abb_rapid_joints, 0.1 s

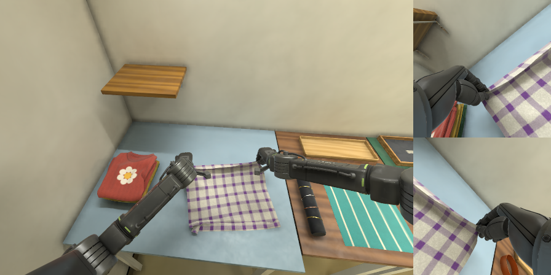R joints 72 38 -111 84 15 -35 88, 609 -170 85, 18 2 -98, 97 17 18, 0, tips 17 44 102, 19 51 108, 5 35 101, -11 39 103, -24 40 92. L joints 19 16 -37 94 -12 -68 52, 559 116 85, 19 3 -98, -97 -17 -19, 0, tips 13 -34 104, 18 -42 105, 4 -41 105, -11 -38 102, -23 -40 92. Torso joints 835. Base. Camera 135 7 706, 69 6 -72, 9 -100 0
T_ROB_R: MoveAbsJ [71.7,38.0,-110.5,84.1,15.4,-35.5,87.8], vmax, fine, tool0;
T_ROB_R: g_MoveTo 0.0;
T_ROB_R: Set_thumb [16.8,43.6,101.9];
T_ROB_R: Set_index [19.5,51.3,107.8];
T_ROB_R: Set_middle [4.7,35.1,101.2];
T_ROB_R: Set_ring [-10.7,38.6,102.6];
T_ROB_R: Set_little [-23.7,39.9,91.9];
T_ROB_L: MoveAbsJ [18.8,15.8,-37.2,94.4,-12.3,-67.5,52.1], vmax, fine, tool0;
T_ROB_L: g_MoveTo 0.0;
T_ROB_L: Set_thumb [12.8,-33.8,104.2];
T_ROB_L: Set_index [18.2,-42.0,105.5];
T_ROB_L: Set_middle [4.0,-40.6,105.2];
T_ROB_L: Set_ring [-10.7,-37.8,101.7];
T_ROB_L: Set_little [-23.3,-39.6,91.8];
Set_torso [834.8];
Set_base [0.0,0.0,0.0];

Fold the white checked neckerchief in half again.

T_ROB_R: MoveAbsJ [72.4,46.5,-106.0,99.1,5.9,-43.1,92.0], vmax, fine, tool0;
T_ROB_R: Set_thumb [19.2,74.5,78.8];
T_ROB_R: Set_index [15.0,19.9,92.3];
T_ROB_R: Set_middle [4.0,32.1,99.1];
T_ROB_R: Set_ring [-10.6,38.5,102.6];
T_ROB_R: Set_little [-23.6,39.9,91.9];
T_ROB_L: MoveAbsJ [17.4,18.6,-38.2,106.4,-16.4,-71.8,52.5], vmax, fine, tool0;
T_ROB_L: Set_thumb [19.5,-72.5,78.0];
T_ROB_L: Set_index [14.7,-17.1,91.5];
T_ROB_L: Set_middle [4.2,-28.3,97.7];
T_ROB_L: Set_ring [-10.6,-37.8,101.8];
T_ROB_L: Set_little [-22.9,-39.8,91.8];
Set_base [0.1,0.1,0.0];
